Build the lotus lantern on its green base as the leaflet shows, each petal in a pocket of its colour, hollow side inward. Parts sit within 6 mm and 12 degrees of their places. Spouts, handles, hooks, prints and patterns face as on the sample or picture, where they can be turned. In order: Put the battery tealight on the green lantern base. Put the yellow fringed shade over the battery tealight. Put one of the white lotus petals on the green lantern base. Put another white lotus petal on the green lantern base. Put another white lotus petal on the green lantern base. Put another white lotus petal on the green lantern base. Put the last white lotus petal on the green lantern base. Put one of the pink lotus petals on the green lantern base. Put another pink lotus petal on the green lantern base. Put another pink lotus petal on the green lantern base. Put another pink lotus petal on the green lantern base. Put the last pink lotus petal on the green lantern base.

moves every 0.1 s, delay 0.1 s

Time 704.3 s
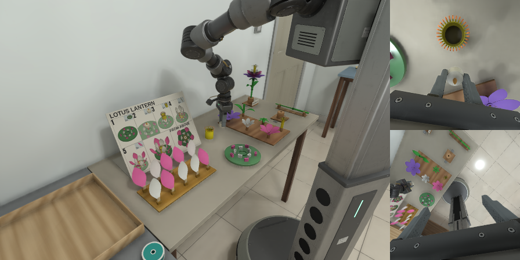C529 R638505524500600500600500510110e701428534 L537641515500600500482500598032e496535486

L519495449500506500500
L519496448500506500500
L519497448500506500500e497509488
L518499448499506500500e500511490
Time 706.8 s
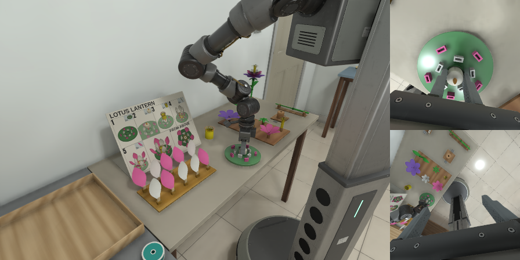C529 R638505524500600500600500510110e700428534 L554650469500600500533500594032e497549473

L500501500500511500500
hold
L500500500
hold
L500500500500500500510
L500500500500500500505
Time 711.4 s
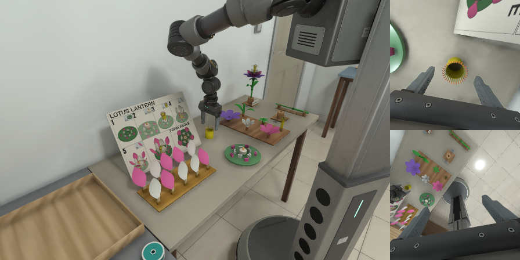C529 R638505524500600500600500510110e700428534 L518642511500600500433500574084e487531478

L500513499e504508500
L500509500
hold
hold
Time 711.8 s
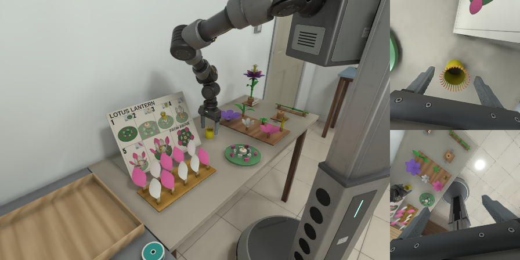C529 R638505524500600500600499510110e701428534 L518647511500600500433500574084e489533478

L500500500
hold
hold
L500500500500500500470
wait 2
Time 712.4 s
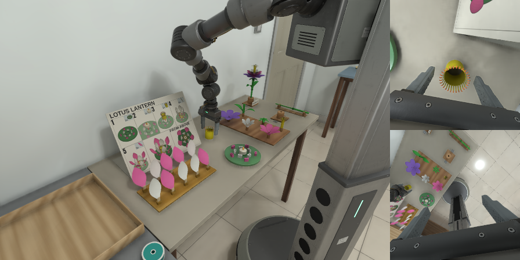C529 R638505524500600500600500510110e701428534 L518647511500600500433500574071e489533478

hold
hold
hold
L500496500
L500491500
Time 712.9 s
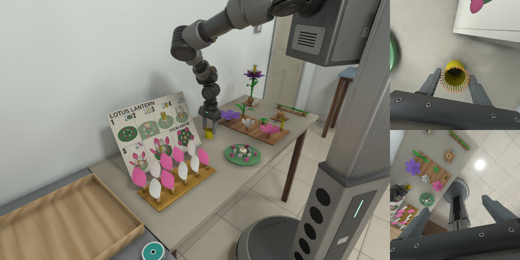C529 R638505524500600500600500510110e701428534 L518646511500600500433500574057e489533478

L503484497500501500500
L508479491499503500500
L515476483498506499500
L523476474496509498500
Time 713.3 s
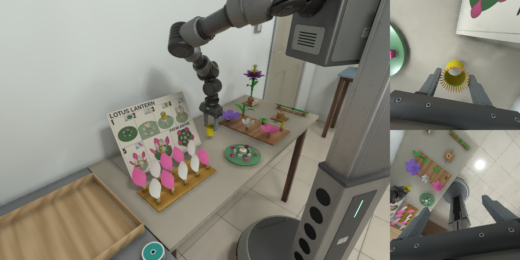C529 R638505524500600500600499510110e700428534 L521639508500600499436501577057e486529477

L530479467494512498500e499492504
L534481462494514498500e503494508
L536483460494515498500
L537485459494515497500
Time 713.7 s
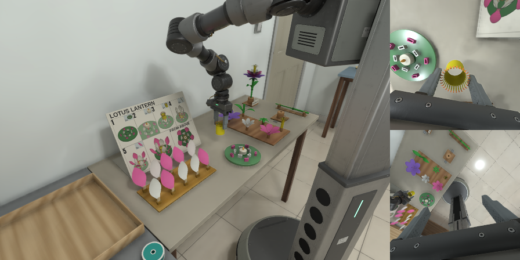C529 R638505524500600500600499510110e700428534 L534631493502600492451508587057e486527479

L537488459494515496500
L538491457493515496500
L535499460494513497500
L530511467495511497500
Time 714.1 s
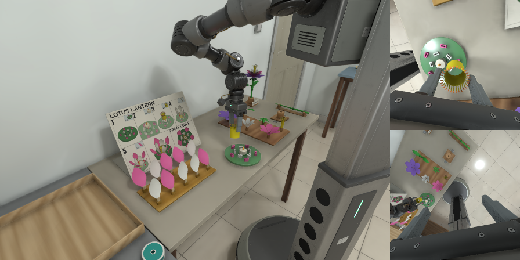C529 R638505524501600500600499510110e700428534 L548627477504598483470517594056e491531483

L521521477497508497500e516522502
L510527489
L502527497
L499522500
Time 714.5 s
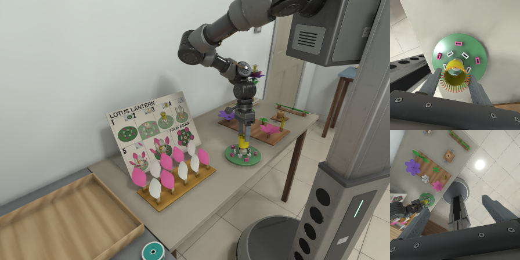C529 R638505524500600500600500510110e700428534 L554637471505598480477521595056e496540482

L499513501
L500506500
hold
hold
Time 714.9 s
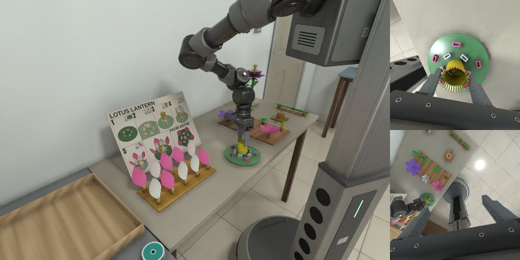C529 R638505524500600500600500510110e700428534 L554640471505598480477521595056e497542481

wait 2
L499500501
L499501502499500501500
L500502501
L501503500
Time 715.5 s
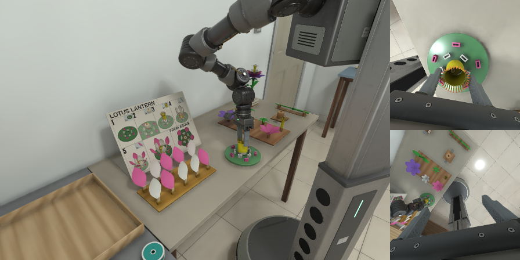C529 R638505524500600500600499510110e700428534 L554641471505598479476521595056e497542482

L501502498
L501501497
L500501497
L500501498
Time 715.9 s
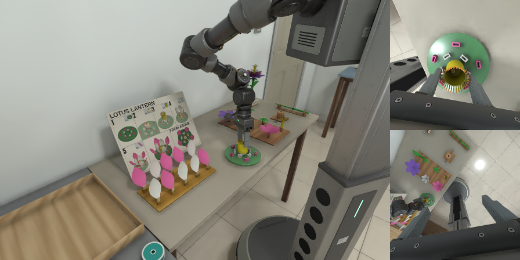C529 R638505524500600500600500510110e700428534 L554641471504598479476521595056e498542481

hold
hold
L501501498502500500512
L501502497505500501500
L501502496508500502500
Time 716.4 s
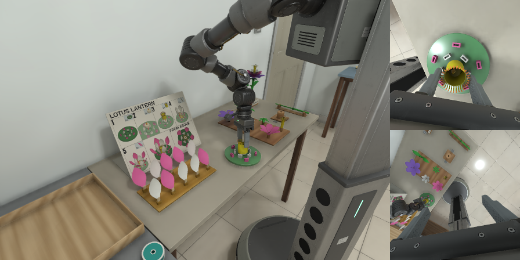C529 R638505524500600500600500510110e700428534 L554642471504598482476519595057e497543480

L500501497510500502500
L500501497511500502500
L500502497511500503500
L501501498507500502500
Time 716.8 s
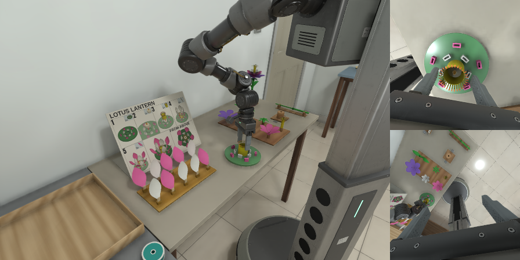C529 R638505524500600500600500510110e700428534 L554643469501600495476505597068e496546476

hold
hold
hold
L500491500
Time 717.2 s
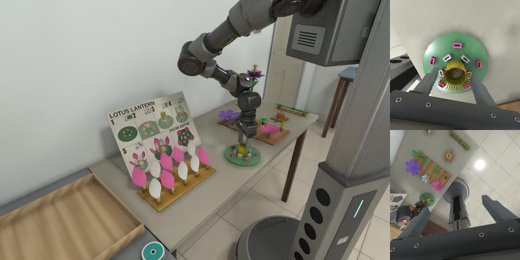C529 R638505524500600500600500510110e701428534 L554643469500600499476501597068e496546475

L500481500e499489511
L500469500e500483518
L500462500
L500459501
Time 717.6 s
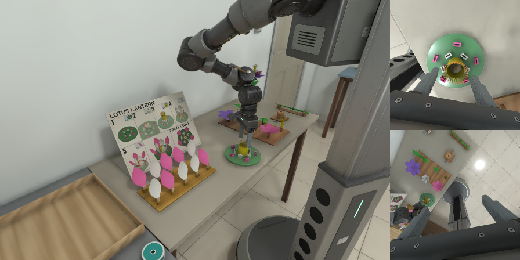C529 R638505524501600500600499510110e700428534 L554632469500600500476500597068e496541480

L500462501
L500470500
L500479500
L499489500
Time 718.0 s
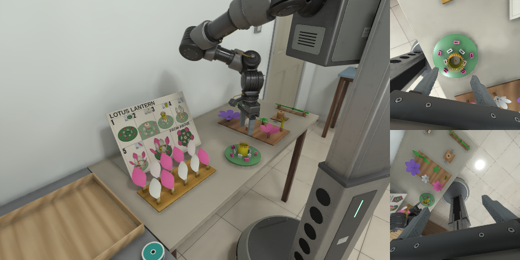C529 R638505524500600500600500510110e700428534 L554619469500600500476500597068e498534489

hold
L500500499
hold
hold
B496500501
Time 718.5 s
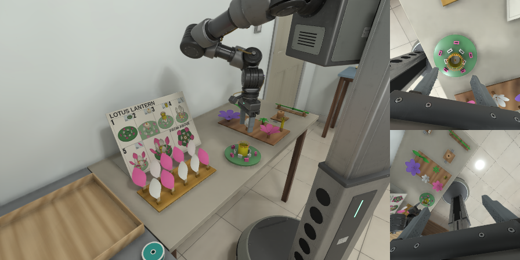C529 R638505524500600500600499510110e700428534 L554618469500600499476501597068e499533489

B486500502
B471500505
B457500508
B447499511
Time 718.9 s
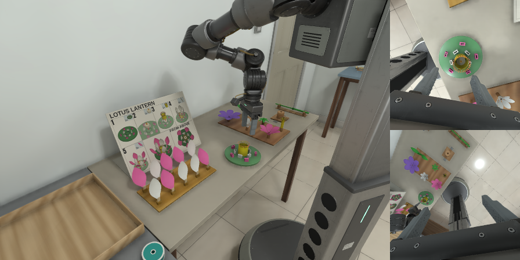C529 R640506516501600499599499511110e703428524 L557619459500600498475502597068e501533477

B443499512
B443499510
B448500508
B457500507
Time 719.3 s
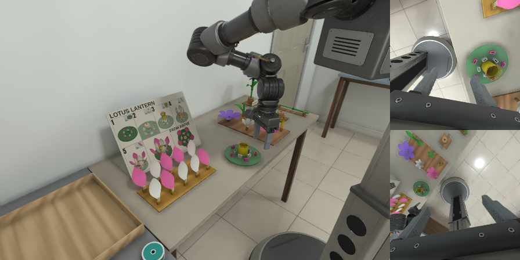C529 R646505490500600501599500514110e707428503 L564618431500600500472500596068e507533450

B470500506
B485500504
R498501504499500500500
hold
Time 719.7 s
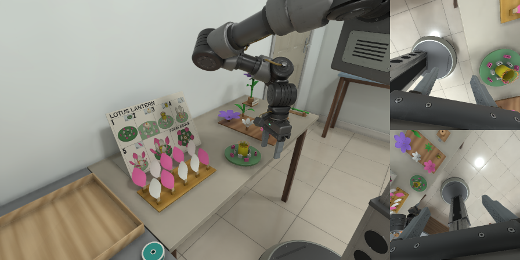C529 R648505482500600501599500515110e709428497 L567618422500600500471500596068e510533441

hold
hold
hold
hold
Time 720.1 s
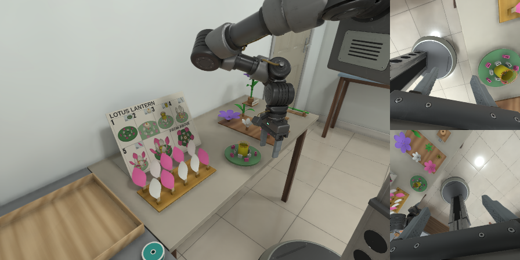C529 R647506484500600500599500515110e709428497 L566618424500600499471501596068e510533441

hold
hold
hold
hold
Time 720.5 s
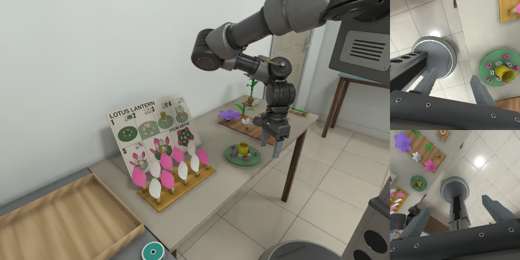C529 R647505484500600500599500515110e709428497 L566618424500600499471501596068e510533441

L492500504500500500460
L481500509500500500460
L468500516500500500460
L460500521500499500471
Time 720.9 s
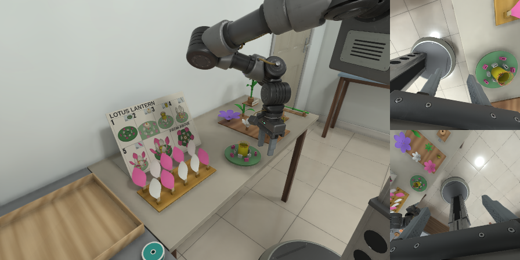C529 R648505483500600500599500515110e709428497 L560618427500600499471501596039e502529434

L454499524500497499500
L451499526499494498500
L450499526498491497500
L449498527497488497500
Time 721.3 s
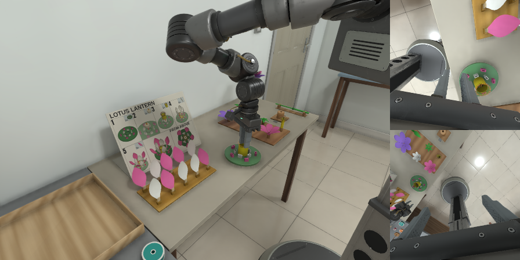C529 R647505483500600500599500515110e709428497 L540618437502600497464503593024e489519418

L450498526497487497500e488480483
L449498527496487497500
L450499527496487498500
L449499527496487498500
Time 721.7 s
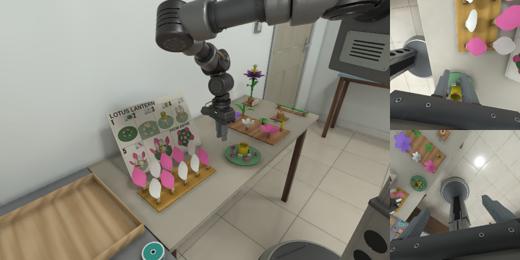C529 R647505483500600500599500515110e709428497 L520618448507599493448510585024e485513413

L450500526496487498500
L451502525496487498500
L456506523496488498500
L461510520496490499500
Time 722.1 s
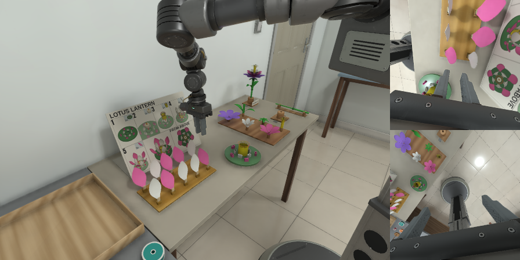C529 R647505483500600500599500515110e709428497 L501618458513599489434517574024e487513418

L473515513497493500500
L485516507
L494511502500498501500
hold
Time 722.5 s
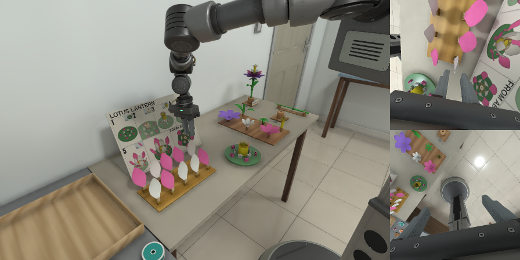C529 R647505484500600500599500515110e709428497 L493624461514598487430519569024e490517423

hold
L500500499500500500500
L500500500
hold
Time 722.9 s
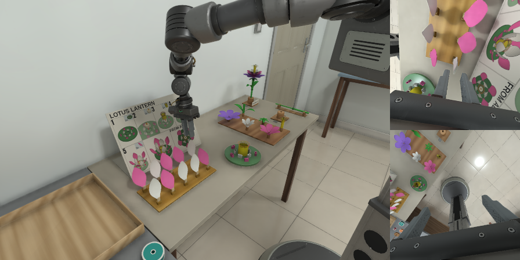C529 R647505483500600500599500515110e709428497 L493624461514598487429519568024e490517423

L501506500
L503517498
L504528496
L505535495
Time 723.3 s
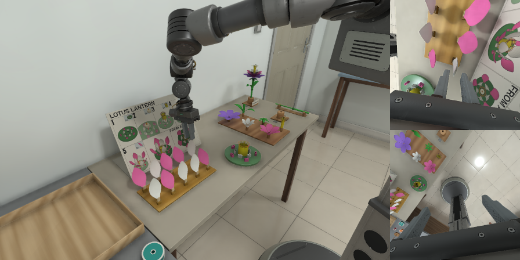C529 R647505483500600500599500515110e709428497 L494630460514598487429519568024e492521425

L505533496500501500500
L504527496e511516507
L502515498
hold
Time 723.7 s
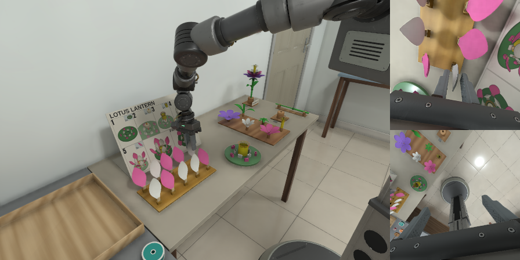C529 R647505484500600500599500515110e709428497 L495641459514598486430520569024e497528427

L500501499
L500500500
L500500500
L500500500500500500476
hold
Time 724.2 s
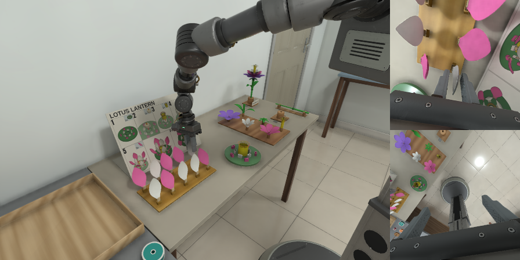C529 R647505483500600500599500515110e709428497 L495641459514598487430519569024e497528427

hold
hold
hold
hold
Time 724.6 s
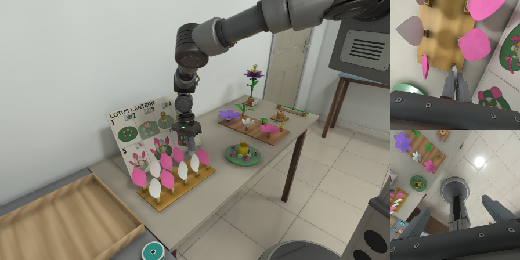C529 R647505483500600500599500515110e709428497 L495641459514598487430519569006e497528427

L500499500
L500495500
L501490500
L502483501
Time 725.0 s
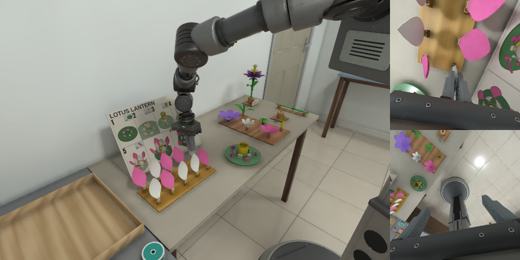C529 R647505484500600500599500515110e709428497 L495639459514598487430519569005e496527426

L505477502
L514474506500504500500
L525476511500509500500
L537480516500513500500
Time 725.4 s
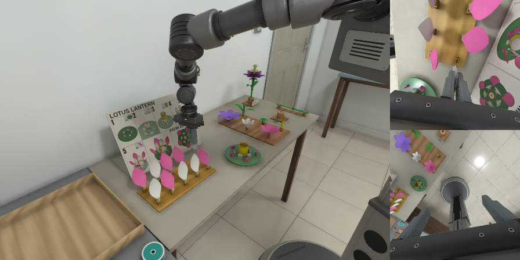C529 R647505483500600500599500515110e709428497 L500630461513598486434519573005e493520426

L545483519500516500500
L551486521500518500500e515493529
L552488522500518500500e519494532
L552491522500518500500e524497535
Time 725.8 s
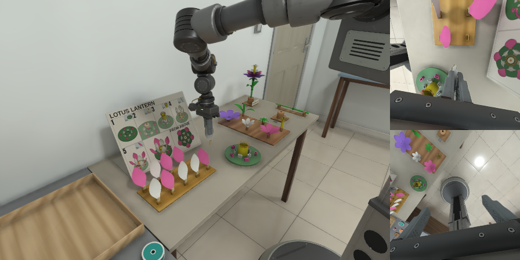C529 R647505483500600500599500515110e709428497 L520624469509598484453518586005e498518436

L552493522500518500500
L553496521500518500500
L552500520500517500500
L546508517499515500500
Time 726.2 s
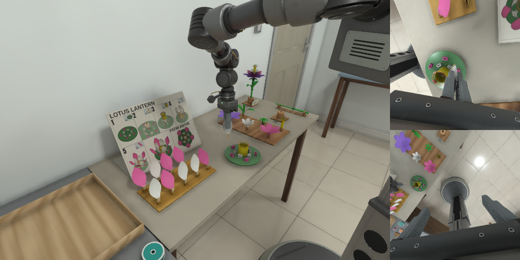C529 R647505483500600500599500515110e709428497 L540623478504598482475518595005e510518449

L539515513499514499500
L528521507500510499500
L516524503500507500500
L507522499
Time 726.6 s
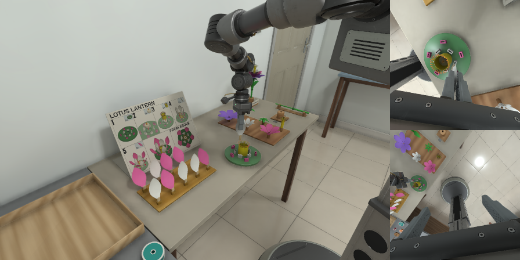C529 R647505484500600500599500515110e709428497 L552630482502598480490520598005e522525457

L503516498
L501508498
L500503499
hold
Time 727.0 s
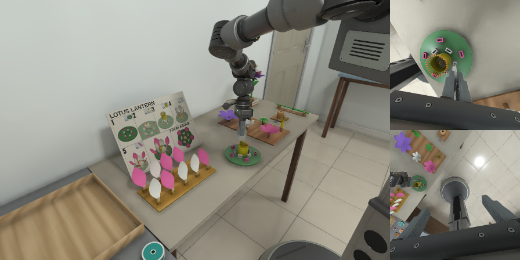C529 R647505483500600500599500515110e709428497 L553634481502598481491520598005e524528457

hold
L500501500
L500503500
L500504500501500500500
L500505500
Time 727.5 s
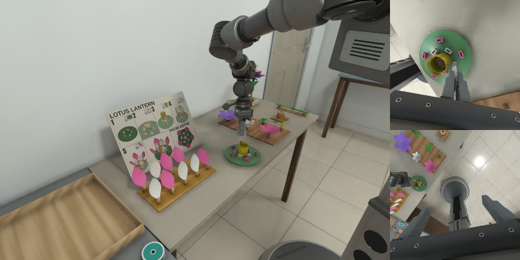C529 R647505483500600500599500515110e709428497 L553635481502598481491519598005e525528457

L500505500
L500505499
L500505499
L500506500
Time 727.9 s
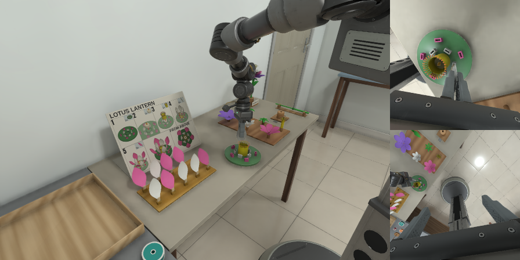C529 R647505483500600500599500515110e709428497 L553638481502598481491519598005e525530456

L500505500
L500505500
L500504500
L500502500
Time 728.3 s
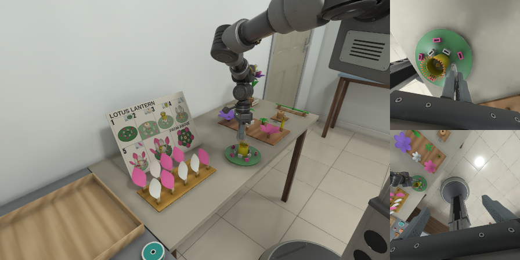C529 R647505483500600500599500515110e709428497 L553640481502598481491519598005e526531456

hold
hold
L500500500500500500519
hold
hold
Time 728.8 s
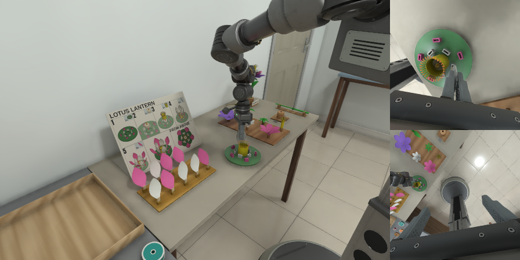C529 R647505483500600500599500515110e709428497 L553640481502598481491519598013e526531456

hold
hold
hold
L500495501e499493503
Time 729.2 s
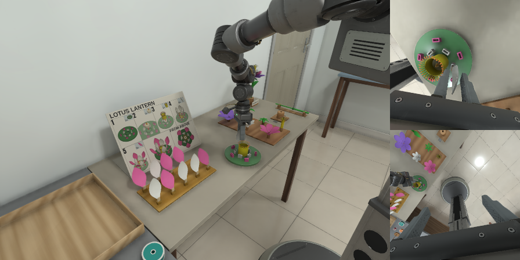C529 R647505483500600500599500515110e709428497 L553640481502598481491519598024e526531456

L500485502
L500472505
L499462507
L492459502500498500500
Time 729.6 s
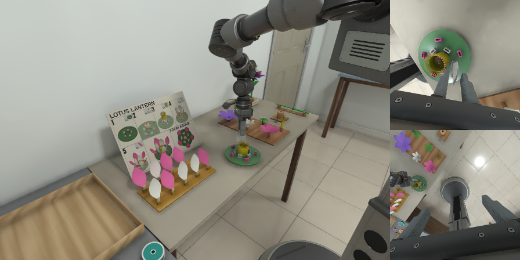C529 R647505483500600500599500515110e709428497 L553630483502598482491518598024e523524458

L480462491500494500500
L468471479500490500500
L460482470500487499500
L457492465500486499500
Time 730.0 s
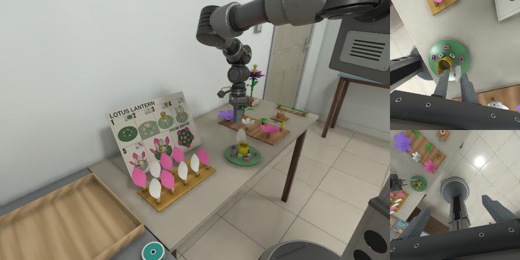C529 R647505484500600500599500515110e709428497 L542618476504598482479518596024e508516449

L457497463500485500500e461492458
L457499463500484500500
L458499464500485500500
L457499463499485500500
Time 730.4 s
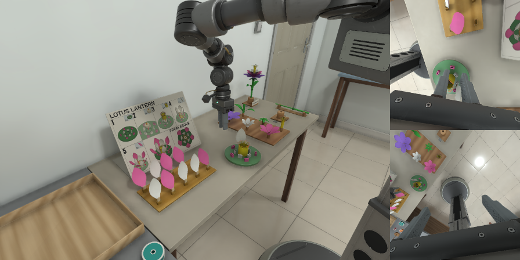C529 R647505483500600500599500515110e709428497 L525617462508598484459518590024e493513431

L458500463499485500500
L457502463499485500500
L458504462499485500500
L461506465500485500500e486495460
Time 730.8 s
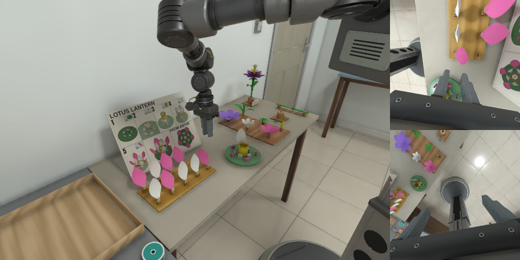C529 R647505483500600500599500515110e709428497 L507618447511598485441519579024e485512412

L466509468500487500500
L475512475500490499500
L485515483499494500500
L493513491499497500500
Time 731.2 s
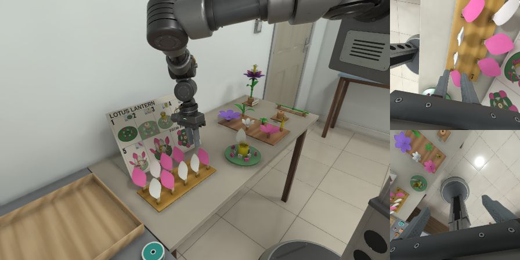C529 R647505483500600500599500515110e709428497 L497622436514598486431520569024e482512401

hold
hold
hold
hold
